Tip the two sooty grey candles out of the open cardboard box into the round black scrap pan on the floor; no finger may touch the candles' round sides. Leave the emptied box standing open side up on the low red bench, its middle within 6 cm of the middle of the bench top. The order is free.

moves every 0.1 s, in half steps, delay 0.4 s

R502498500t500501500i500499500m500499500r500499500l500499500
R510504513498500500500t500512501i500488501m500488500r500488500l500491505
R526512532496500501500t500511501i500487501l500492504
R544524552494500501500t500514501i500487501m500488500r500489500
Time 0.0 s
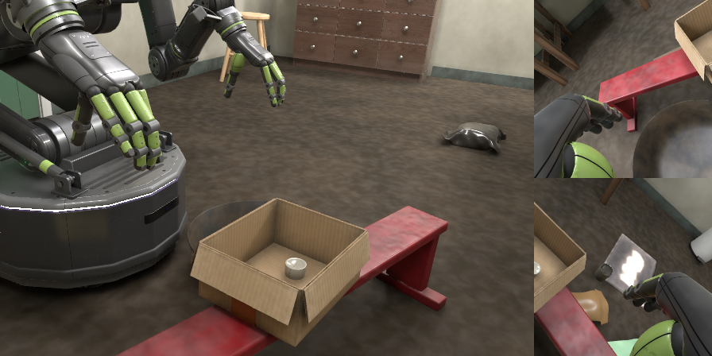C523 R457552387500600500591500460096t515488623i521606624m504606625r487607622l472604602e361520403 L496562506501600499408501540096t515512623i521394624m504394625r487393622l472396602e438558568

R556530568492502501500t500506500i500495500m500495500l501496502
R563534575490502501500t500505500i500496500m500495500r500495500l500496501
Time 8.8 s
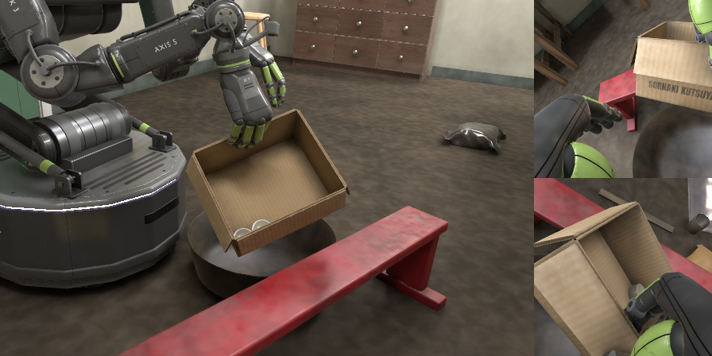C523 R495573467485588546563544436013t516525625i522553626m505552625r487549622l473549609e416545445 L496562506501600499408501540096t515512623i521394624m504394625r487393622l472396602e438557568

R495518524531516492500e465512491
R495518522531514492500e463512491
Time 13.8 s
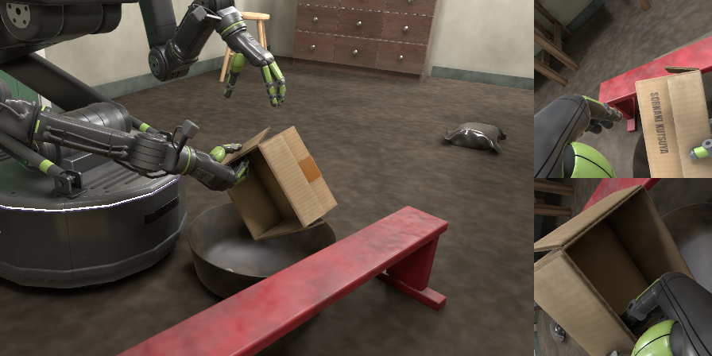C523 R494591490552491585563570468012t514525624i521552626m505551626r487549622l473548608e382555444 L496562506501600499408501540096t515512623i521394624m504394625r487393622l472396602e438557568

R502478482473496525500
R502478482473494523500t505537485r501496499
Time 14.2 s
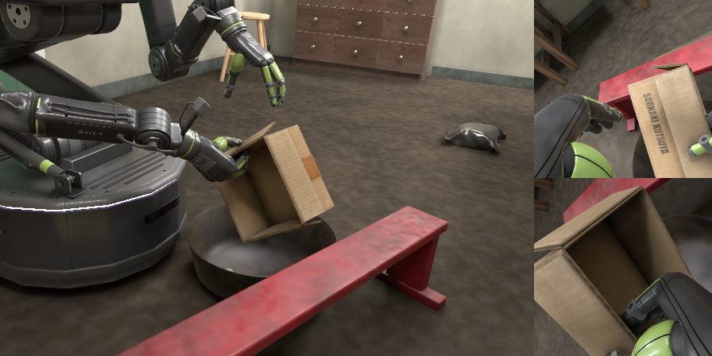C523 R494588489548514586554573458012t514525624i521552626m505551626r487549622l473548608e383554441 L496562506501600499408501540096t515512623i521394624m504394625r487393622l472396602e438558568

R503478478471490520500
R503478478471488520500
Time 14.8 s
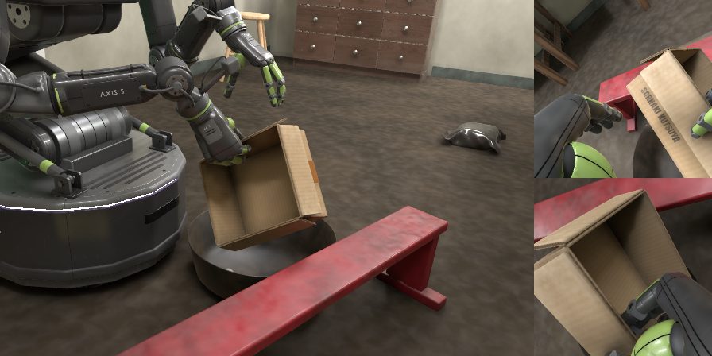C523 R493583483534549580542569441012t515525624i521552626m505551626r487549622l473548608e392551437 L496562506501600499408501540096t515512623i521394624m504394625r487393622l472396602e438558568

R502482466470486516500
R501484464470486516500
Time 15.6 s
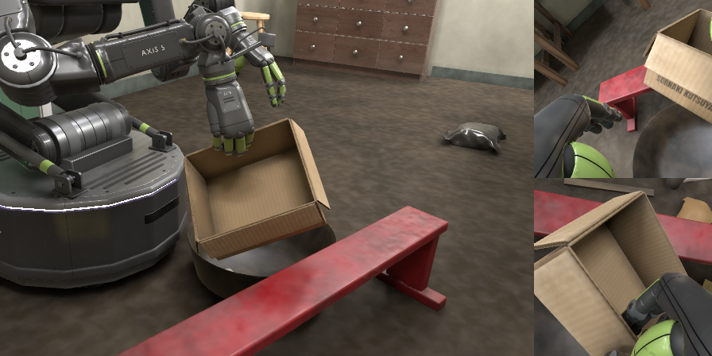C523 R492577467502585553540548422012t515525624i521553626m505551626r487549623l473548608e412540430 L496562506501600499408501540096t515512623i521394624m504394625r487393622l472396602e438558568

R499496445469482508500
R498500441469482508500
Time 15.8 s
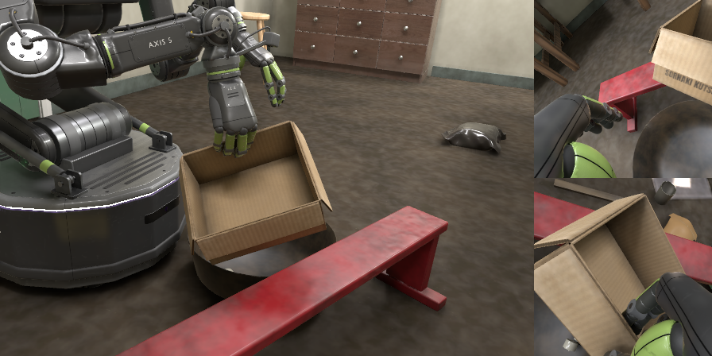C523 R492576462494591542543540419011t515526624i521553626m505551626r487548623l473548608e415536428 L496562506501600499408501540096t515512623i521394624m504394625r487393622l472396602e438557568

R496506437469482506500
R495512435469480504500
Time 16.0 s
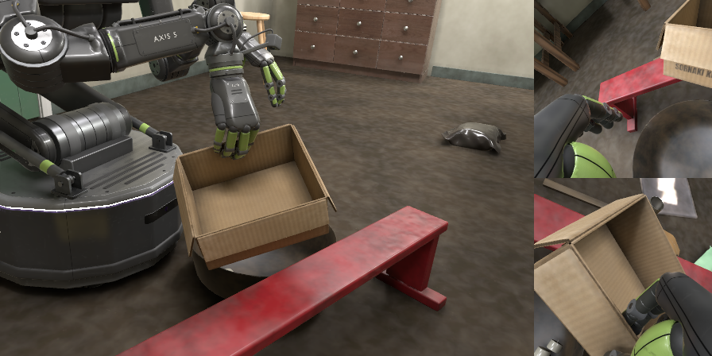C523 R492576456488594531547533418011t515526624i521553626m505551626r487548623l473548608e418533426 L496562506501600499408501540096t515512623i521394624m504394625r487393622l472396602e438557568

R495518433469480504500
R495530431469480504500
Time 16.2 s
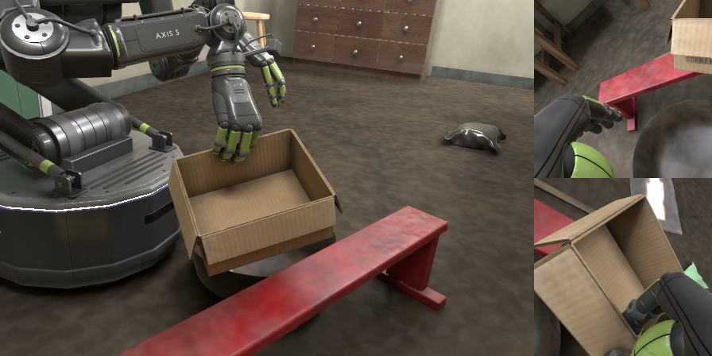C523 R491576449483597518552525418011t515526624i521553626m505551626r487549623l473548608e419530425 L496562506501600499408501540096t515512623i521394624m504394625r487393622l472396602e438557568

R493548429471480502500
R494566437476482501500
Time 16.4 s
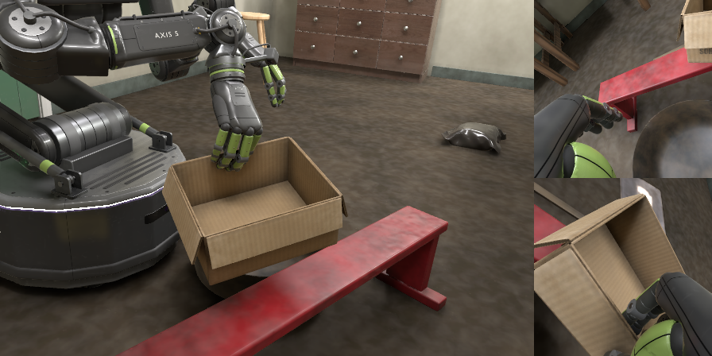C523 R491577441480598506557517419012t515526624i521553626m505551626r487549623l473548608e419528422 L496562506501600499408501540096t515512623i521394624m504394625r487393622l472396602e438557568

R496582453482488500500
R497582473490492499500
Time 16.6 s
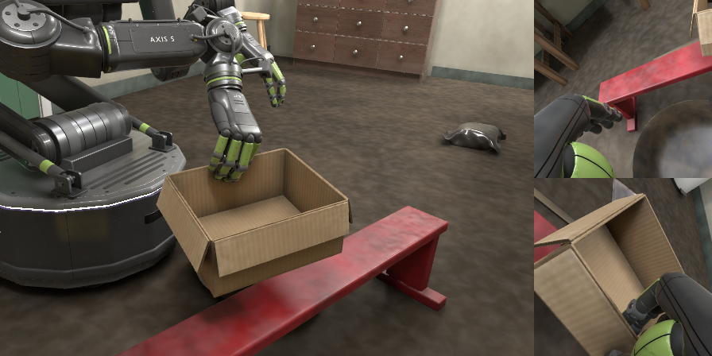C523 R490580433478597493563508423012t515526624i521553626m505551626r487549623l473548608e417527420 L496562506501600499408501540096t515512623i521394624m504394625r487393622l472396602e438557568

R497558492
R498532500
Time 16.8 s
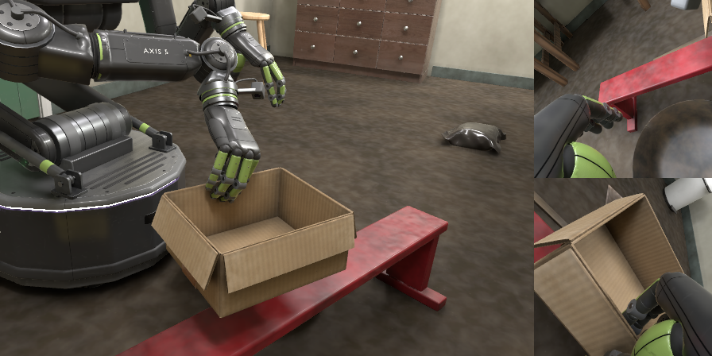C523 R489586425478596481568502427011t515526624i521553626m505551626r487549623l473548608e415527418 L496562506501600499408501540096t515512623i521394624m504394625r487393622l472396602e438557568

R500516502498500498500
R500510502
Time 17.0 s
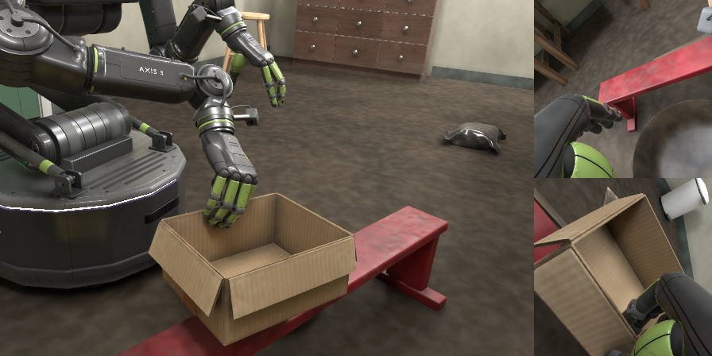C523 R489598419478594474572497430011t515526624i521553626m505552626r487549623l473548608e413531420 L496562506501600499408501540096t515512623i521394624m504394625r487393622l472396602e438557568

hold
hold
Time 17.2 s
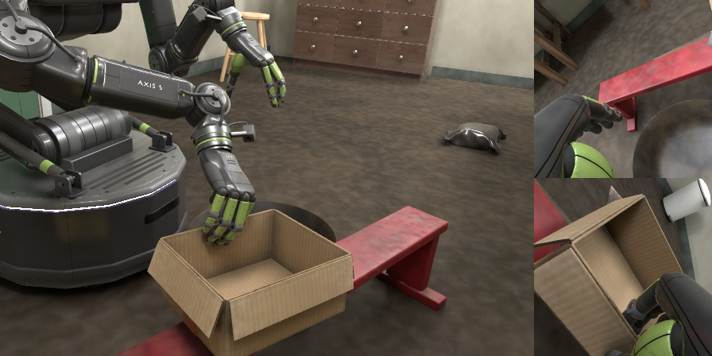C523 R489601419478594474572497431011t515526624i521553626m505552626r487549623l473548608e413531421 L496562506501600499408501540096t515512623i521394624m504394625r487393622l472396602e438557568

R500498500
hold
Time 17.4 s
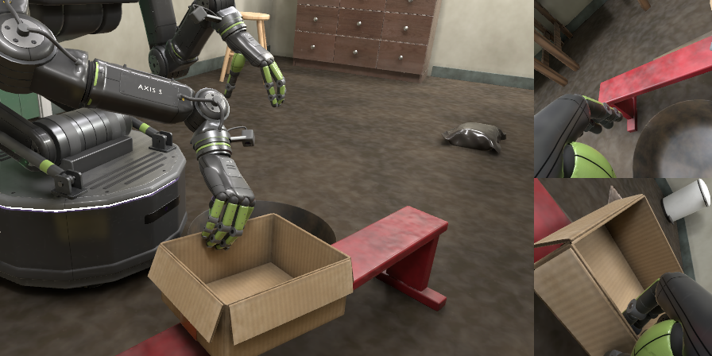C523 R489603419479594473572496431011t515526624i521553626m505552626r487549623l473548608e413532422 L496562506501600499408501540096t515512623i521394624m504394625r487393622l472396602e438557568

R500498500500500500500t502523494i498483493m500496498r501497498
Rt500504499i500497499m500499499r500499500
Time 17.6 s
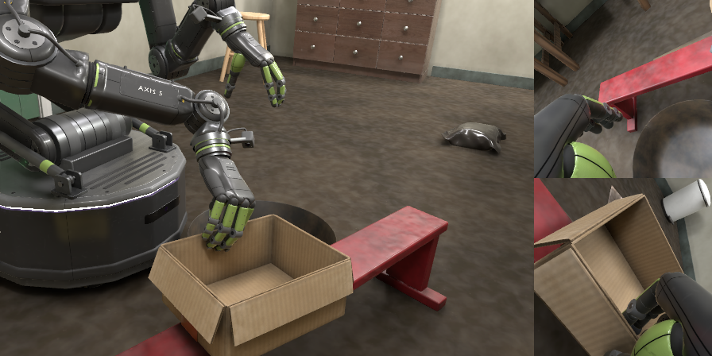C523 R489603419479594473572496431011t515526624i521553626m505552626r487549623l473548608e413533422 L496562506501600499408501540096t515512623i521394624m504394625r487393622l472396602e438557568

Rt500498500i501502500m500502500r500502500l500502500
R500498500t500496500i504504500m500504500r500504500l500504500
Rt499494499i501509499m501511499r500510500l499508500
Rt499485499i500523498m500522500r499527500l499522501
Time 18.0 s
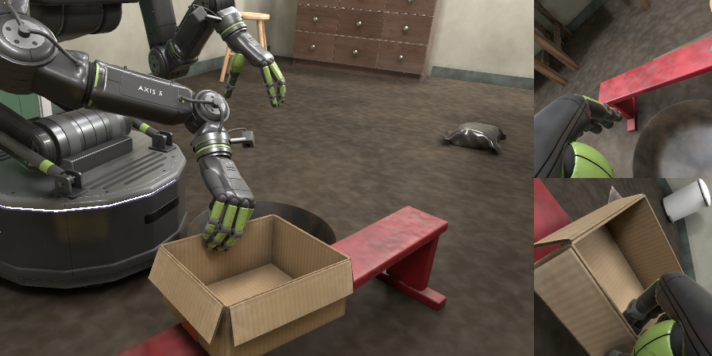C523 R489603419479594473572497431012t515526624i520553626m505552626r487549623l473548608e413533422 L496562506501600499408501540096t515512623i521394624m504394625r487393622l472396602e438557568

Rt500490500i500517499m500517499r500526500l499524501
Rt500498501i500513500m499513500r501516499
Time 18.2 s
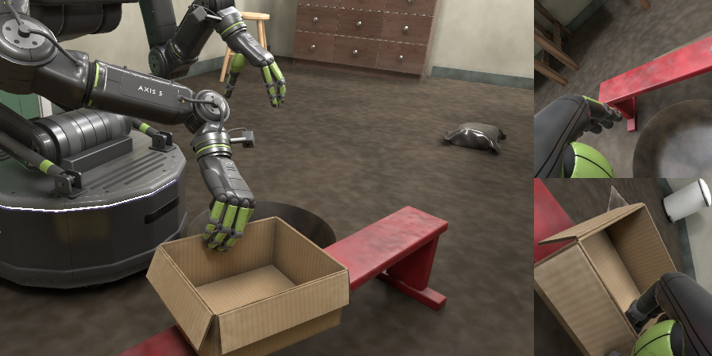C523 R489603419479594474572497431015t516524624i520555627m505553626r487549623l473549608e413533422 L496562506501600499408501540096t515512623i521394624m504394625r487393622l472396602e438557568

Rt500505500l501510500
Rt500505500m499503500r500500499
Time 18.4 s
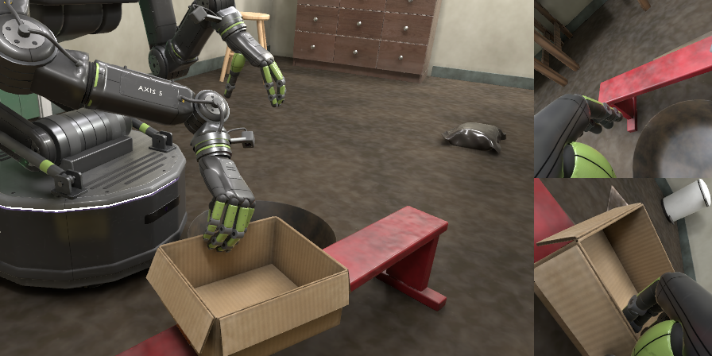C523 R489603419479594473572496431024t515520624i521560626m506559626r487556623l472554608e413533422 L496562506501600499408501540096t515512623i521394624m504394625r487393622l472396602e438557568

R500490500
R500468500
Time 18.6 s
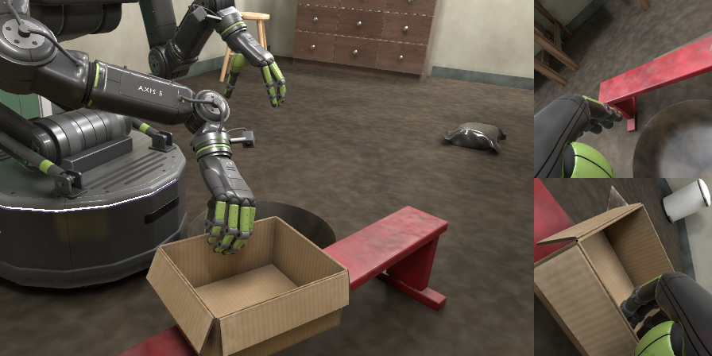C523 R489603419479594473572496431047t515512624i521574625m505572625r487575623l472572610e413533422 L496562506501600499408501540096t515512623i521394624m504394625r487393622l472396602e438557568

R500442500
R500414500e500470468
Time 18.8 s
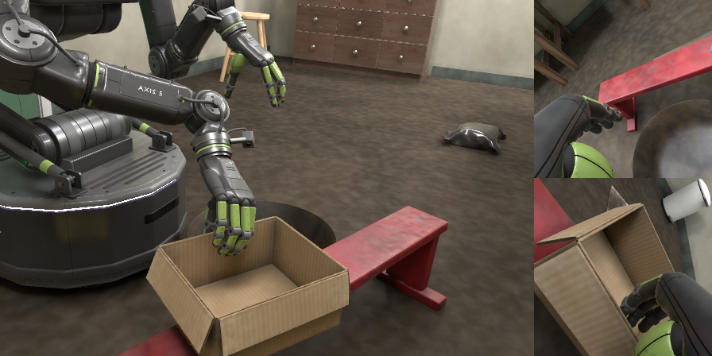C523 R489603419479594473572496431046t515515624i521576626m505575625r488576622l472576609e413533422 L496562506501600499408501540096t515512623i521394624m504394625r487393622l472396602e438557568

R502402498i500499500e502464466
R500408500e503468474
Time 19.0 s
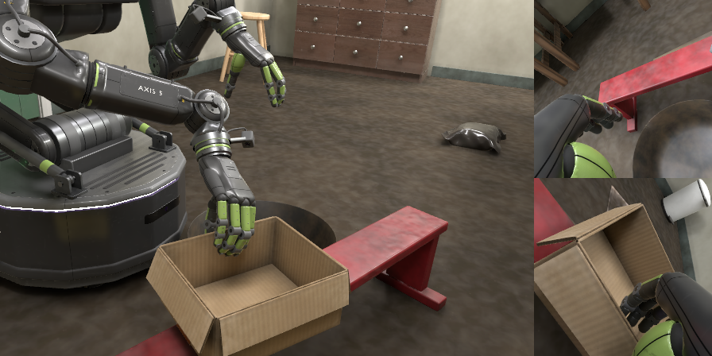C523 R489603419479594473572496431045t515517624i521577626m504576625r488576622l472578610e413532422 L496562506501600499408501540096t515512623i521394624m504394625r487393622l472396602e438557568

R500430502
R500466500
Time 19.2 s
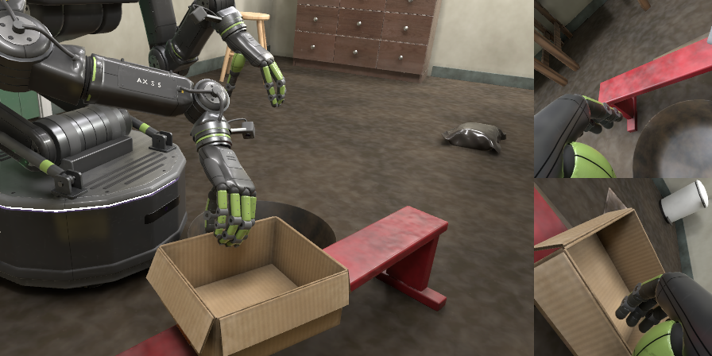C523 R489597419479594473572496431045t515517624i521577626m504576625r487576622l472578610e412531420 L496562506501600499408501540096t515512623i521394624m504394625r487393622l472396602e438557568

R500490500
hold
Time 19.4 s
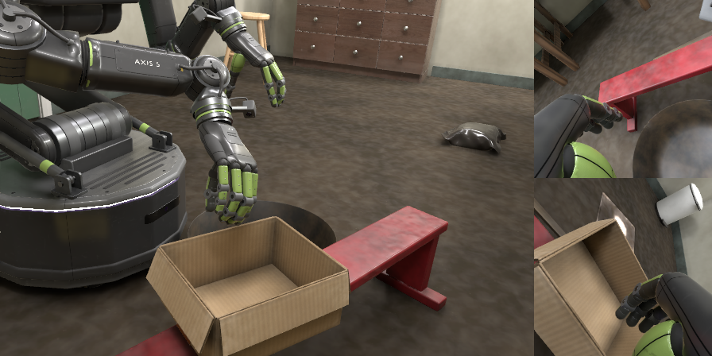C523 R489586419480594473572496431045t515517624i521577626m504576625r487577622l472578610e413527416 L496562506500600499408501540096t515512623i521394624m504394625r487393622l472396602e438558568

hold
hold
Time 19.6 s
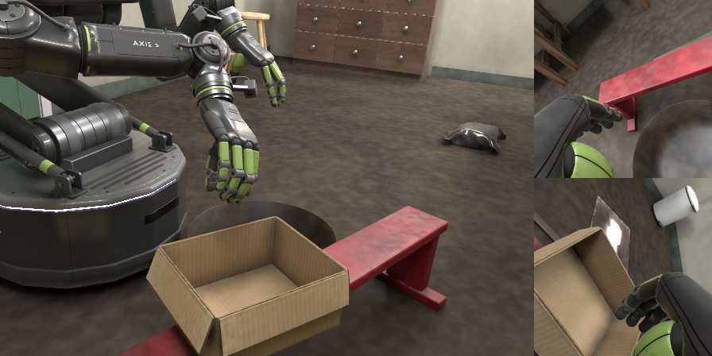C523 R489577419479594473572496431044t515517624i521576626m504576625r487577622l472578610e413524414 L496562506501600499408501540096t515512623i521394624m504394625r487393622l472396602e438557568

hold
hold
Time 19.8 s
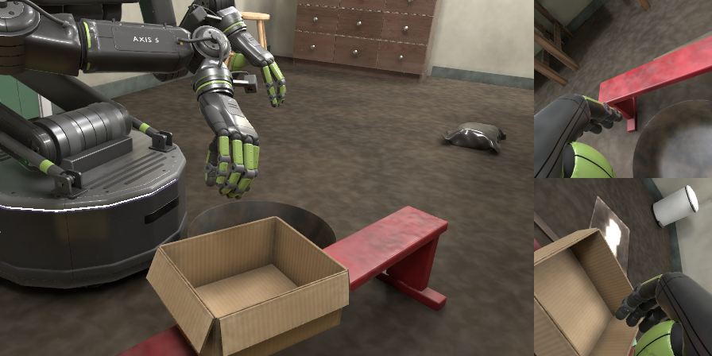C523 R489577419479594473572496431044t515517624i521576626m504576625r487577622l472578610e413524414 L496562506501600499408501540096t515512623i521394624m504394625r487393622l472396602e438557568

hold
hold
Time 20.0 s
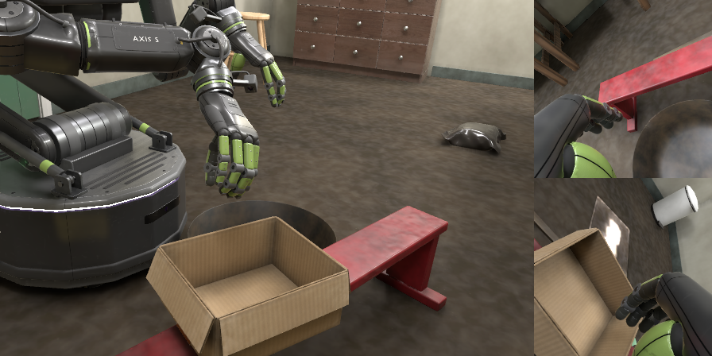C523 R489577419479594473572496431044t515517624i521576626m504576625r487577622l472578610e413524414 L496562506501600499408501540096t515512623i521394624m504394625r487393622l472396602e438557568

hold
hold
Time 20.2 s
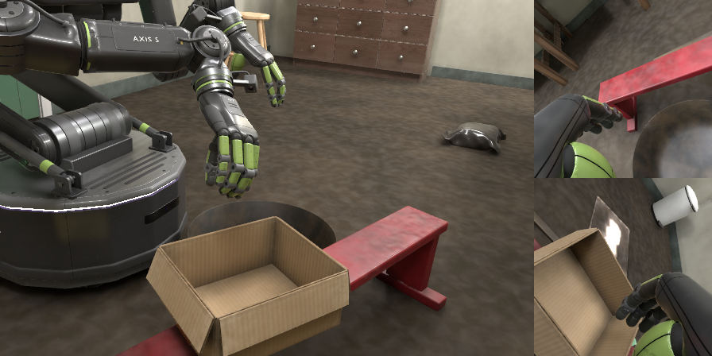C523 R489577419479594473572496431044t515517624i521576626m504576625r487577622l472578610e413524414 L496562506501600499408501540096t515512623i521394624m504394625r487393622l472396602e438557568

hold
hold
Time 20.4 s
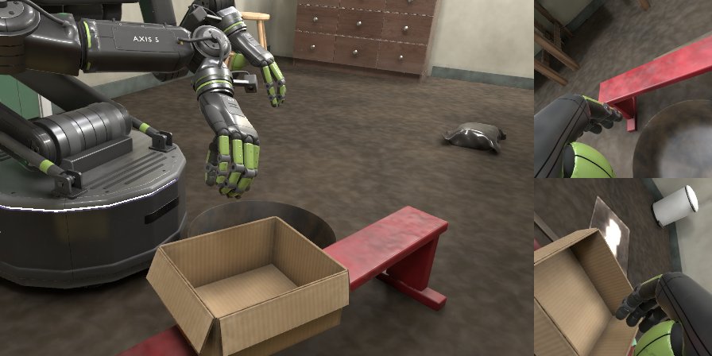C523 R489577419479594473572496431044t515517624i521576626m504576625r487577622l472578610e413524414 L496562506501600499408501540096t515512623i521394624m504394625r487393622l472396602e438557568

hold
hold
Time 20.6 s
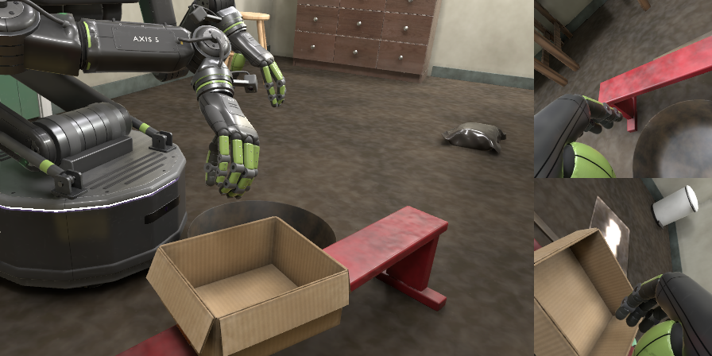C523 R489577419479594473572496431044t515517624i521576626m504576625r487577622l472578610e413524414 L496562506501600499408501540096t515512623i521394624m504394625r487393622l472396602e438557568

done
